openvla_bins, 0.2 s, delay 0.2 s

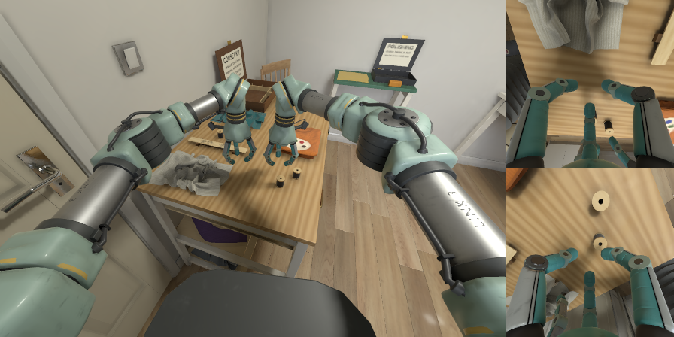R 94 -32 680, -1 72 69, -1 69 -72, 41, tips 0 -29 147, 24 14 147, -24 14 147. L -51 -42 690, 0 74 68, -26 -65 71, 41, tips 0 29 147, 25 -14 147, -25 -14 147. Base. Camera 553, 0 -73 -68

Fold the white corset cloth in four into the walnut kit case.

128 128 128 128 128 128 74 128 128 128 128 128 128 128 128 128 128 128 128 128 128 128 75 128 128 128 128 128 128 128 128 128 135 83 146
